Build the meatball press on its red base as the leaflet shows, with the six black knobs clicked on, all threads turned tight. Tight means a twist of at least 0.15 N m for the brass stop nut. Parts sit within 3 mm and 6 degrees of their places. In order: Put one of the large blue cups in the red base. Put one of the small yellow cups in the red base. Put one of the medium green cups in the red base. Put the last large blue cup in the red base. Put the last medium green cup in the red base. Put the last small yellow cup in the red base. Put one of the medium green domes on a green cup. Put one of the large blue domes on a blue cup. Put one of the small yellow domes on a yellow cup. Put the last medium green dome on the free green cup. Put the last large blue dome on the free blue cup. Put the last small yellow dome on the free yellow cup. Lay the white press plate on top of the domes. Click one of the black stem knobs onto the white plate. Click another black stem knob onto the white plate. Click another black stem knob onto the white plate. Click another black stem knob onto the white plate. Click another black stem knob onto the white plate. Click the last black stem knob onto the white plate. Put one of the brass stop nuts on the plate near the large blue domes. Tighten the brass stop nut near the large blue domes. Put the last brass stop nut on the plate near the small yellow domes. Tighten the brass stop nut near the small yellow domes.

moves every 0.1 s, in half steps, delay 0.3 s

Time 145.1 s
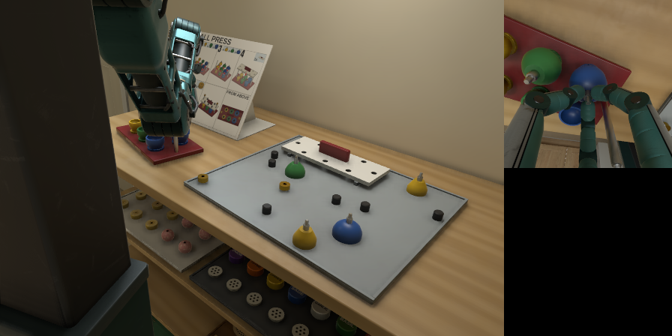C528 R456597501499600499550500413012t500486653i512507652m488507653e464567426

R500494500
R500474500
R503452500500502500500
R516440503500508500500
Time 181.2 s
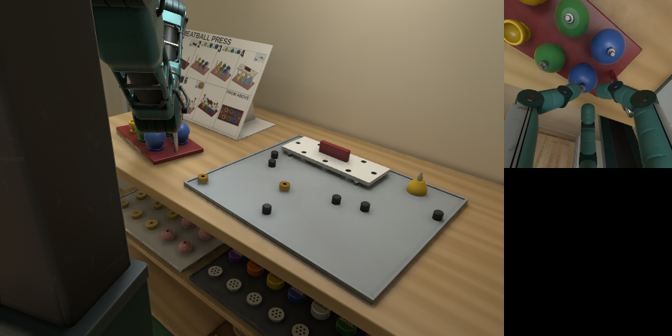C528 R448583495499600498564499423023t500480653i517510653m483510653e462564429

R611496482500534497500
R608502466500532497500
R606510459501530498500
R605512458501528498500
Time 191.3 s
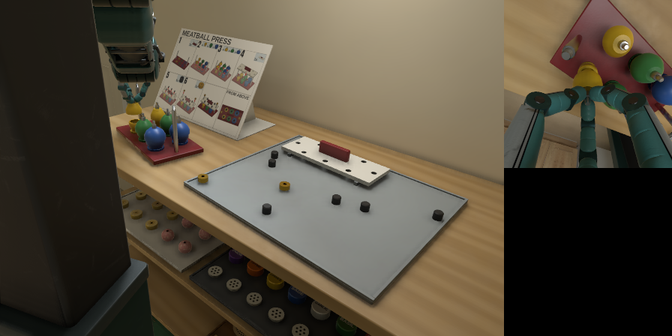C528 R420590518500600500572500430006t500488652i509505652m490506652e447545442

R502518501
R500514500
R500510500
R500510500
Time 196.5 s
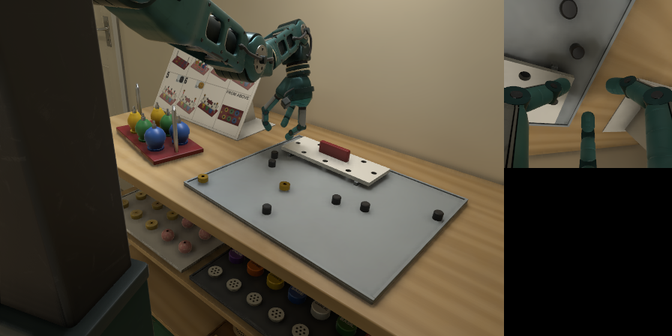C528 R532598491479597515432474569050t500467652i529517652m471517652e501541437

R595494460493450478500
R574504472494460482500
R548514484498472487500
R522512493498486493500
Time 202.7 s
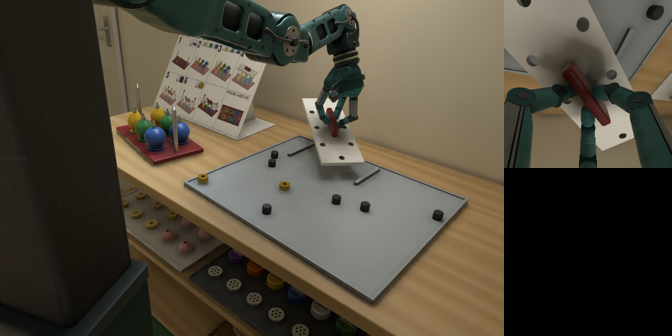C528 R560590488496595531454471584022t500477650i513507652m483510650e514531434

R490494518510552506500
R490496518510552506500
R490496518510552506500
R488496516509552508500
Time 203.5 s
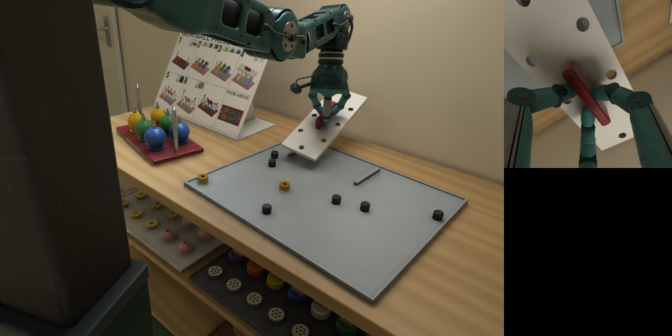C528 R557588497517590541526456586022t500477650i513507652m483510650e512529436

R488486516509552508500
R488480516508552509500
R488474514508550509500
R491466513509552511500
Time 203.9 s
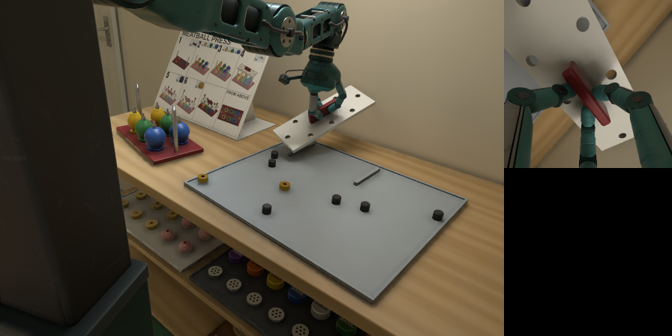C528 R555587500527589537558454567022t500477650i513507652m483510650e511528437

R492462512508552512500
R494450510507552514500
R493442508507550516500
R492430506507548519500
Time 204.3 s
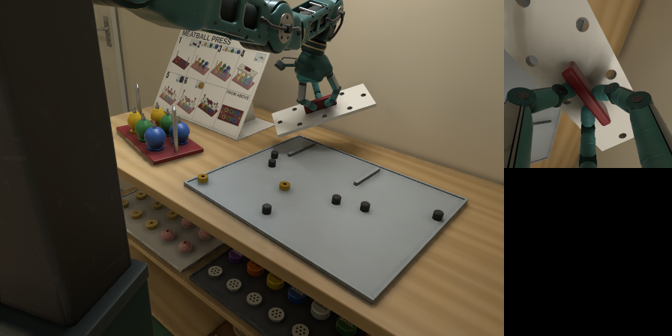C528 R553581503534589531582456538022t500477650i513507652m483510650e510525438

R492420506507548519500
R489410507507548522500
R482406506508546525500
R469402508508544528500
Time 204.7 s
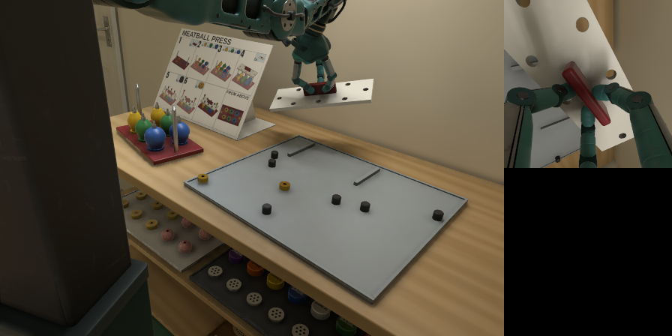C528 R551568505532592522594467504022t500477650i513507652m483510650e512518439

R454408513505540531500
R433424519504532530500
R414446524501524527500
R400474525497514521500
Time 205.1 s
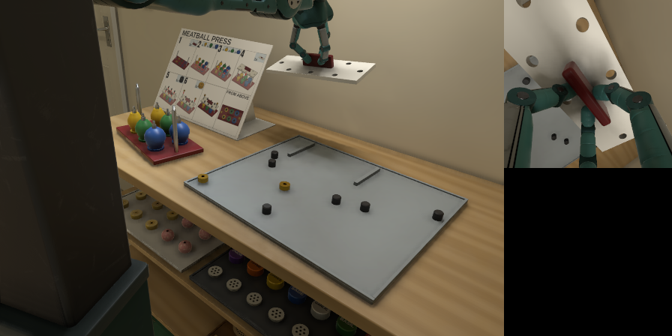C528 R546549507521596518594485471022t500477650i513507652m483510650e514509440

R393494527496508517500
R390510521494504513500
R391518517494502510500
R392526510493500508500
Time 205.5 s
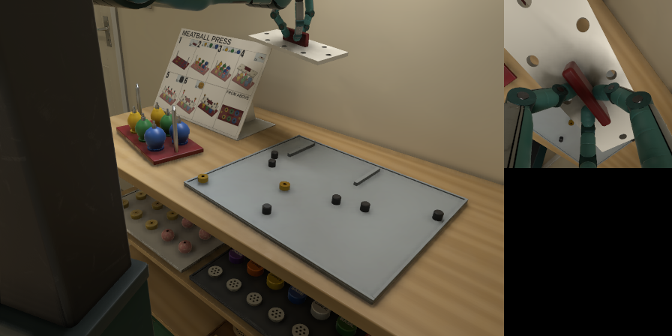C528 R527540512506599515590502456022t500477650i513507652m483510650e507511444

R391530507493500505500
R392532503493500502500
R394534501494500500500
R393536498494498500500
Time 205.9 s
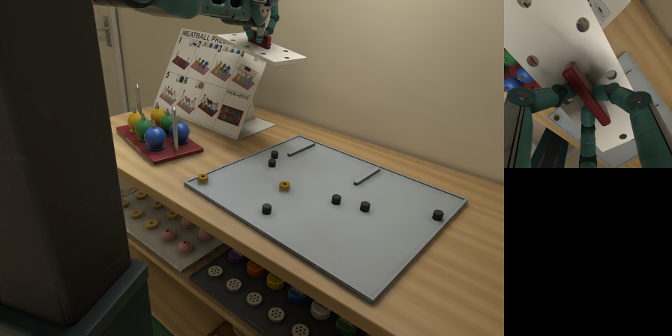C528 R504545515499599511589506455022t500477650i513507652m483510650e495521448

R393536495494498500500
R393534493494496500500
R393532490496496499500
R393530487496496499500
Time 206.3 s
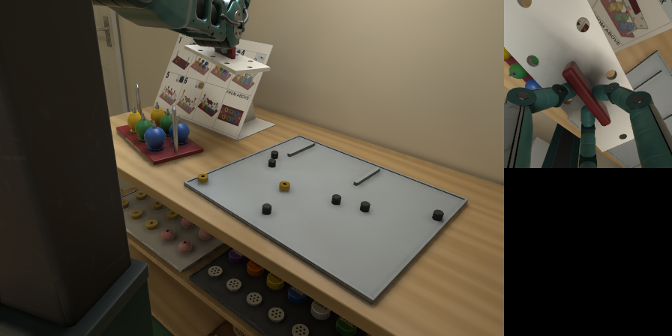C528 R481553515499600506589504455022t500477650i513507652m483510650e482531449

R394532485496494499500
R397532485497494500500
R401534483497494500500
R425534489497496500500
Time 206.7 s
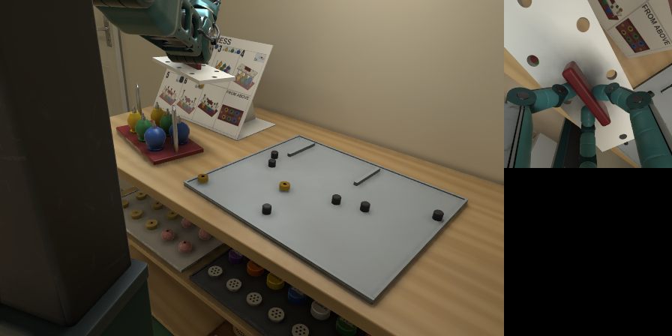C528 R458560513499600502590502457022t500477650i513507652m483510650e469538448

R454528492
R480516496
hold
hold
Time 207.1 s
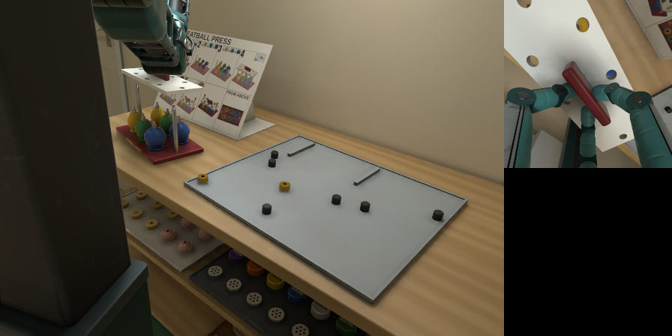C528 R440567510500600500592500461022t500477650i513507652m483510650e459543445

hold
R498504496503502497500
R495510493504504495500
R494514492505504494500
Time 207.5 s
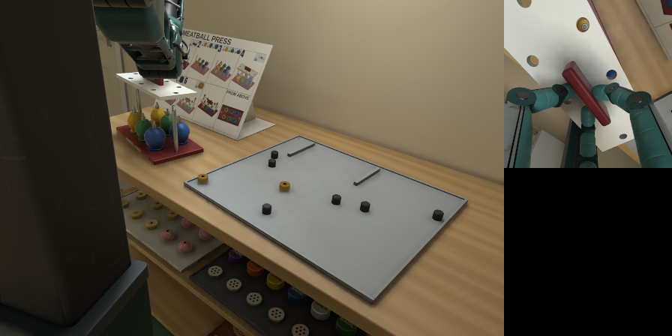C528 R439569510500600500592500461022t500477650i513507652m483510650e459543445

R497512495507504495500
R498512496
R500514500
R500514500
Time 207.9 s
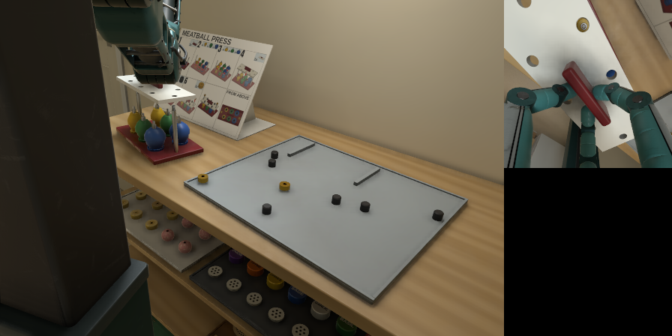C528 R438571509503600503591499459022t500477650i513507652m483510650e457547443

R500514500
R500512500
R500512497
R500514497
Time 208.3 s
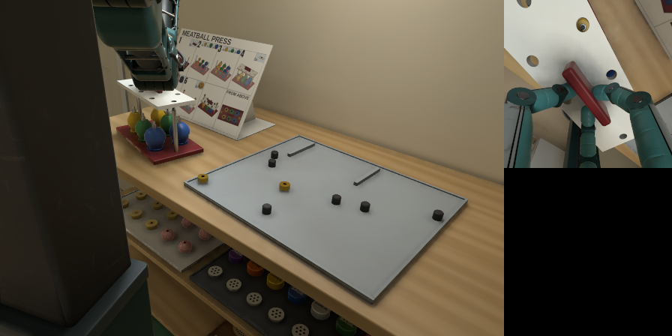C528 R438575509503600504591499458022t500477650i513507652m483510650e457549441

R500512500
R500506500
hold
hold
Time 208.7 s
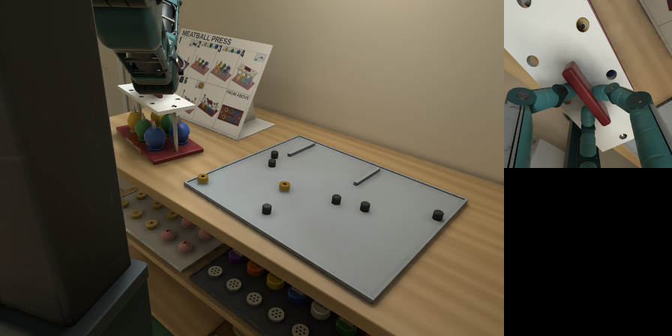C528 R438578509503600504591499458022t500477650i513507652m483510650e457551440

hold
R501498498
hold
R501500498
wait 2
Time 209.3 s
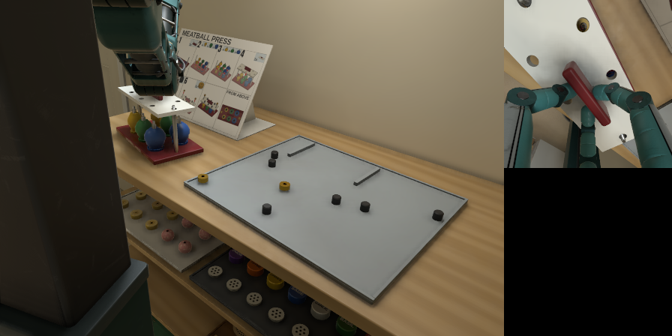C528 R438579509503600504591499458022t500477650i513508652m483510650e457551440

hold
R500510497
R500522497501500498500
R498528499
R499524502
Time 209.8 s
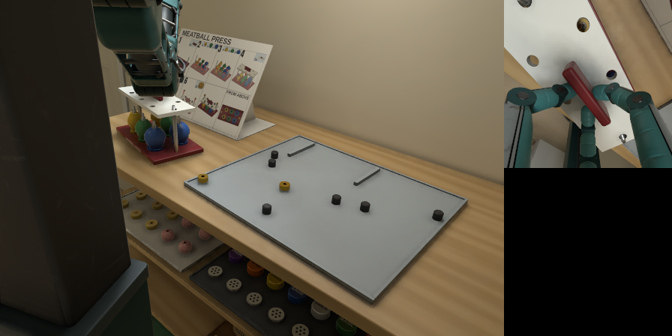C528 R438580508503600504591499458022t500477650i513508652m483510650e457551440

R500520500
R501516498
R501514498
R500514500
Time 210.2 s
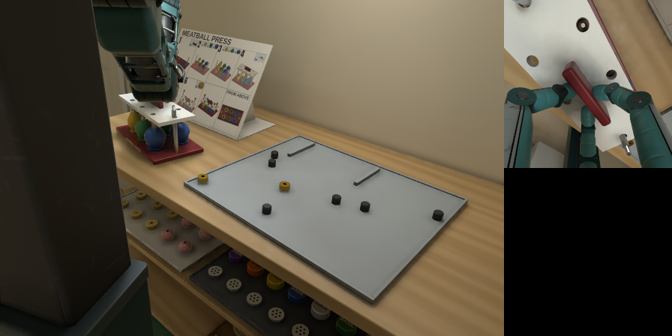C528 R438586508504600504591498458022t500477650i513508652m483510650e457554438

R500514500
R498512499
R500512497
R501512498
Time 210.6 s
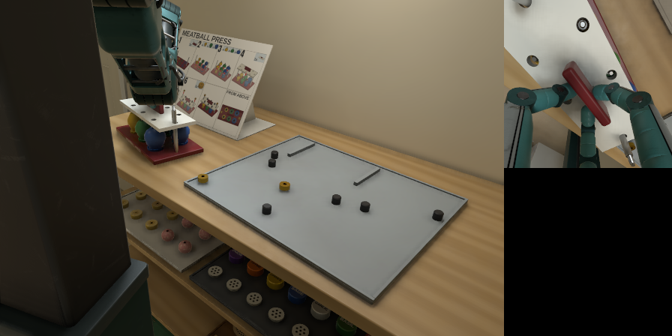C528 R438589509504600505591498458022t500477650i513508652m483510650e457555437

R501508498
hold
hold
R500500500t500503499i488493493m508496496
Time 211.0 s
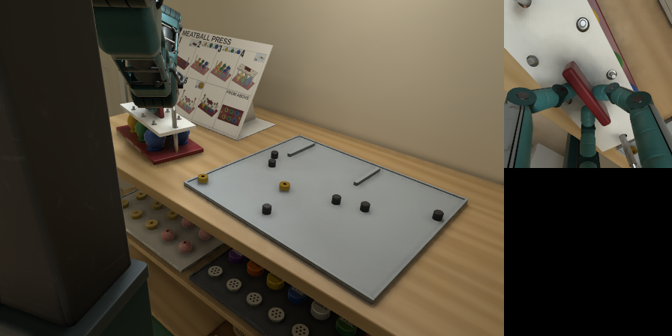C528 R438592508504600505591498458022t500477650i513508652m483510650e457556436

Rt500498500i498499497m500500499
Rt500493502i510506500m492504502
Rt500492502i514508500m490506502
Rt500493502i514508501m489506502
Rt500497501i508504501m494503501
Rm498501501
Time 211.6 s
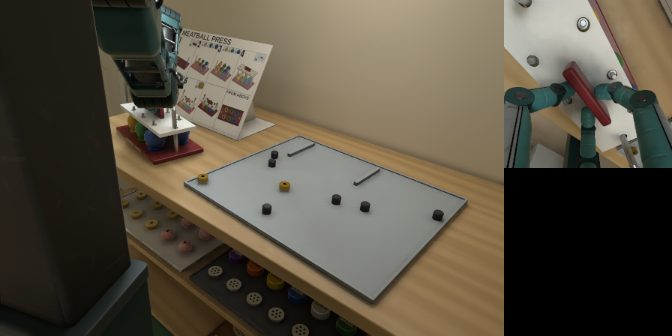C528 R438592508504600505591498458036t500471651i521512652m477513651e457556436

hold
R500488500
R500468500
R506456500500504500500
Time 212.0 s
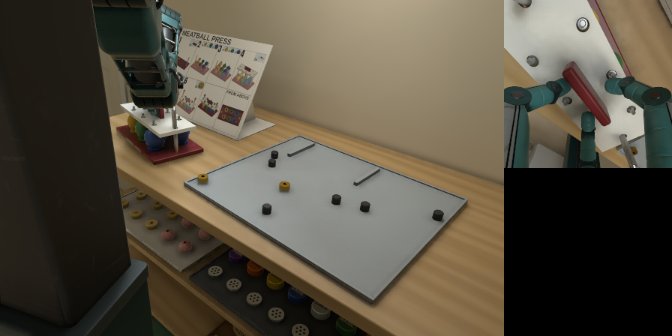C528 R438592508504600505591498458048t500468652i528516653m472516653e457556436

R518454497498508499500
R542462494497514500500t500506500i495497500m505497500
R570476492499522502500t500511500i490494500m510494500
R593492487499528502500t500502499i498499499m503499499
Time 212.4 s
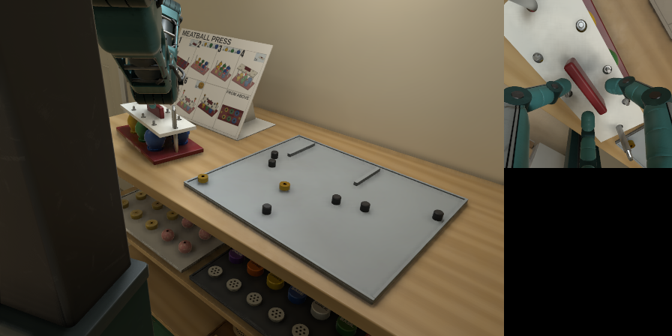C528 R439584508504600504589498455048t500468652i528516653m472516653e458554438

R602500482497532500500t500505498i492496497m508495497
R603508478497534503500t500504500i496498500m504498500
R602516477499536502500t500503501i497499501m503498501
R600520472499536502500t500502501i498499501m501499501
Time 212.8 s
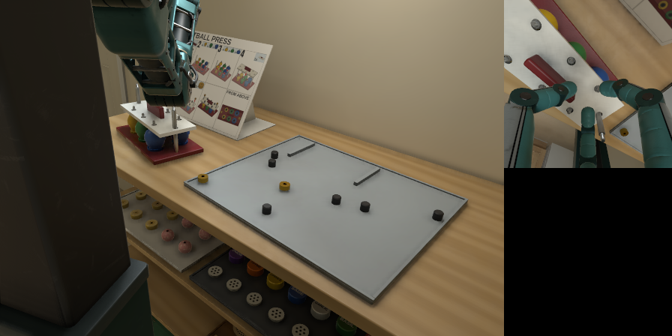C528 R457581506504600503579498439033t500475652i522512652m479512652e466556436

R598522471499534502500t500503499i496498498m504498498
R597526470499534502500t500508497i490494495m510494495
R597528467500534500500t500501500i499499500m501499500
R597528467500534500500t500502499i497498499m503498499
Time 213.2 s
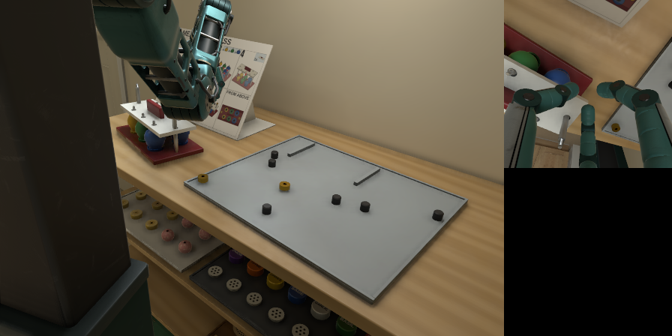C528 R478585500502600501561499421023t500479652i517510652m483510652e476561430

R594530467500532500500t500497502i505503503m495503503
R594530467500532500500t500495501i506504502m493504502
R594534467499534502500
R591536467499532502500
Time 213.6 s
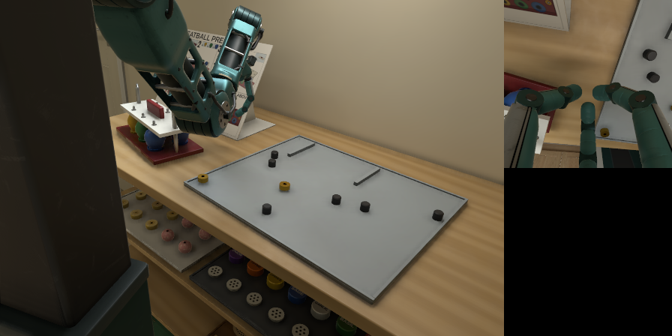C528 R498591493501600500540500408015t500482651i514508651m487508651e484566423

R587542469500530500500
R569540475500524500500
R543540484500516500500
R519530493501508498500
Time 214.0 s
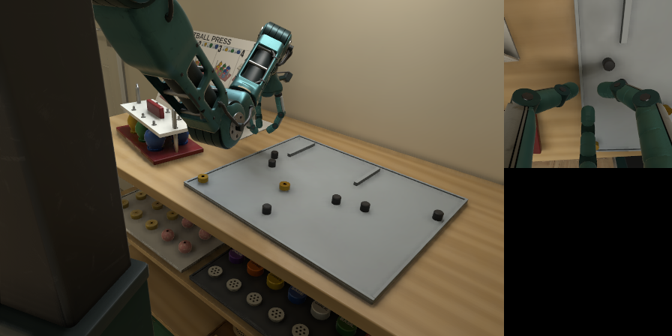C528 R518599486500600500518500402028t500478652i519511652m480511653e490568417

hold
hold
hold
R500500500
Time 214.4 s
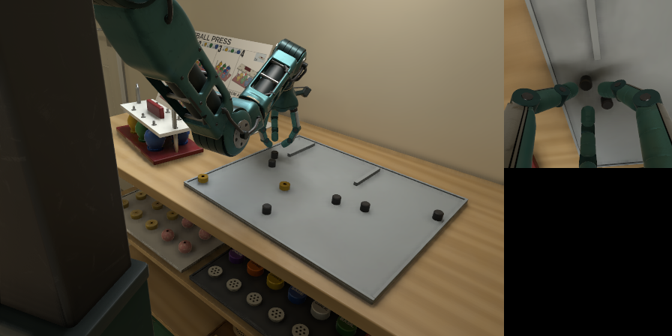C528 R524605484500600500510500400029t500478652i520511652m480511653e492569414

hold
R499500502
hold
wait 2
R499518502
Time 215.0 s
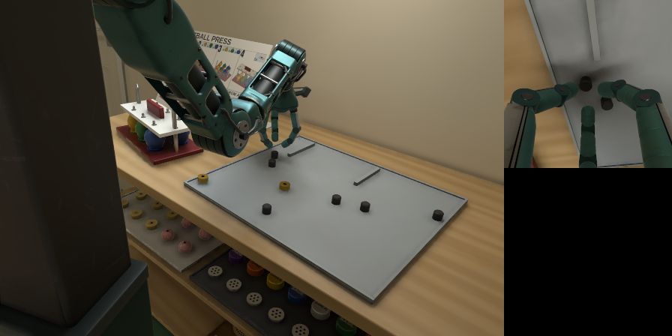C528 R523605484500600500510500401029t500478652i520511652m480511653e492569414

R499536504
R497542503
R499536502
R497522500
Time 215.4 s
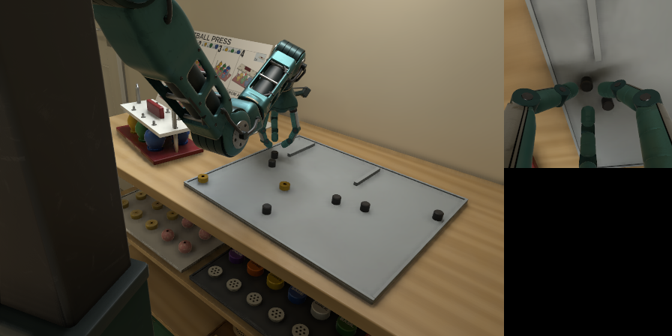C528 R523607484500600500510500401029t500478652i520511652m480511653e491570414

hold
R500500500
Rt500502500i498499500m503499500
Rt500504500i496498500m505497500
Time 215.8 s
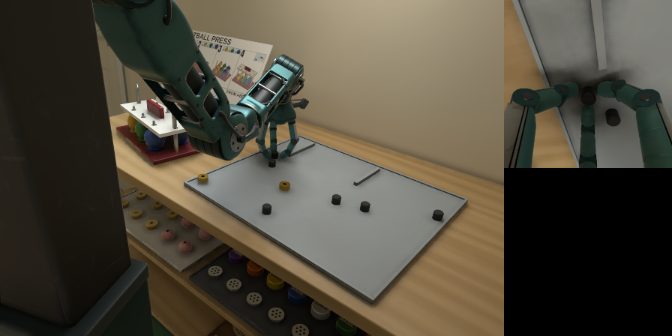C528 R523613485500600500510500401029t500478652i520511652m480511653e490571413

Ri496498500
Rt500504500i496497500m505497500
Rt500504500i496497500m505497500
Rt500504501i496497500m505497500
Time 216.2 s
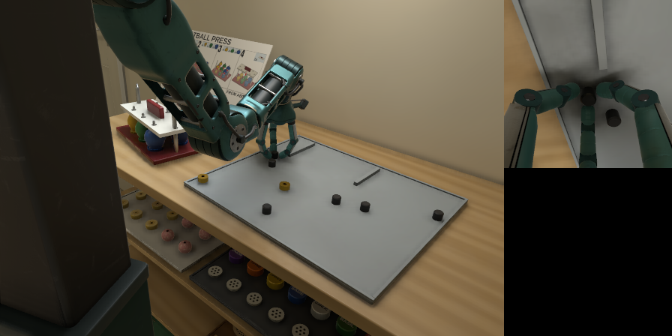C528 R523613485500600500510500401021t500481652i517510653m484509653e490571413

Rt500501500i498499499m502499499
Rt500510495i486492492m514492491
Rt500520488i474485481m526485480
Rt500526483i468481473m533481473
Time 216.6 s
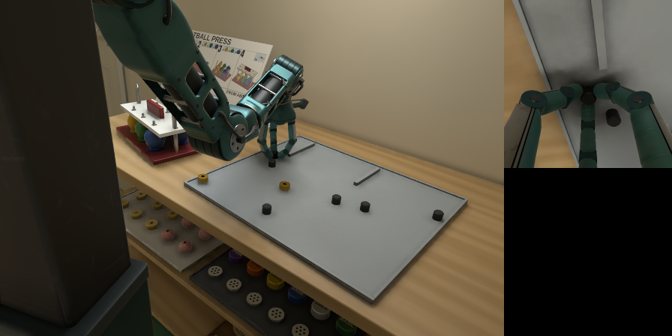C528 R523613485500600500510500401016t500483653i515509653m486508654e490571413

Rt500525484i468482474m531482474
Ri469482475m531482475
Rt500524485
hold
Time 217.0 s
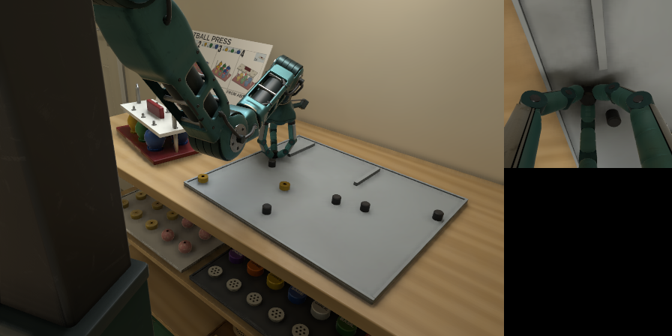C528 R523613485500600500510500401012t500485651i513508652m488507652e490571413

hold
R500478500
R497454500
R484442510500498500500
R463444518499496502500
R439448532500494500500
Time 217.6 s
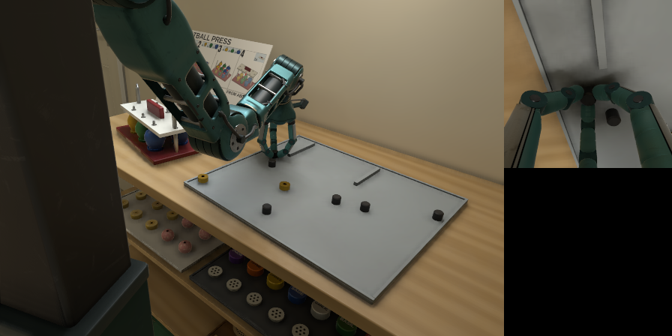C528 R523610485500600500510500401012t500485651i513508652m488507652e491570414

R418454540500492500500
R407462547500492500500
R403466549499492502500
R404470547499490502500
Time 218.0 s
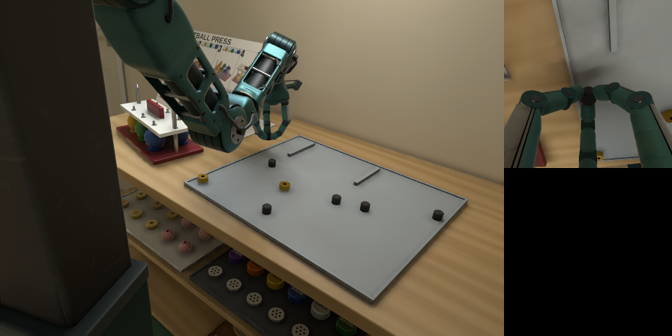C528 R514599490500600500513500401012t500485651i513508652m488507652e487568419

R403472549500490500500
R403474549500492500500
R402474550500492500500
R402474550502490501500
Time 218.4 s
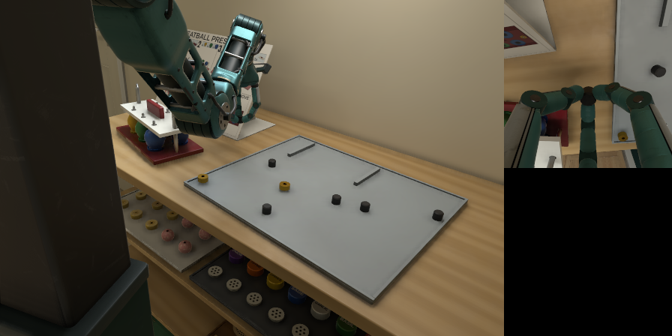C528 R493592500500600500520500402012t500485651i513508652m488507652e479564427

R403476549502490501500
R403478549502490501500
R403478549500490500500
R401480547500492500500
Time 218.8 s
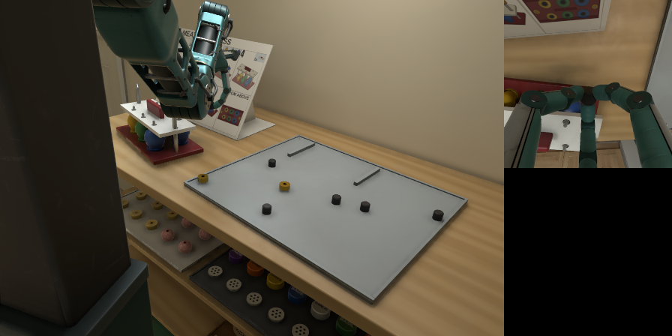C528 R473587510500600500526500404012t500485651i513508652m488507652e470557435

R400484549502492501500
R404490547503492500500
R414496542503492500500
R440508530
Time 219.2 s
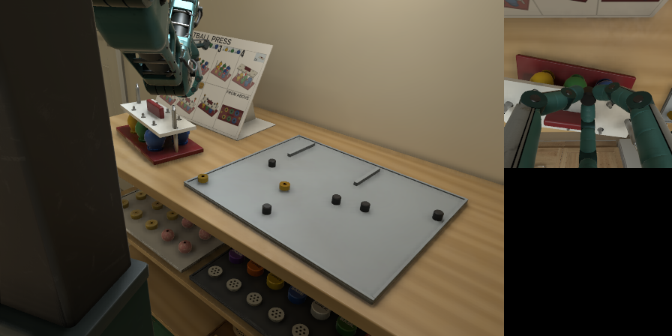C528 R452583520500600499533499405012t500485651i513508652m488507652e459546443

R466518518502498501500
R488516508
hold
hold
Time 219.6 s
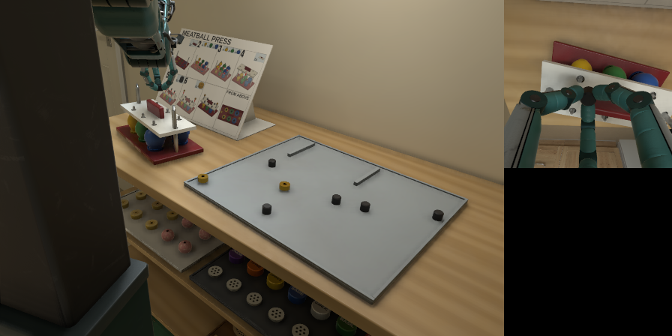C528 R436583528500600500537500407012t500485651i513508652m488507652e452536448

hold
R500510500
R500522500
R500528500502500501500
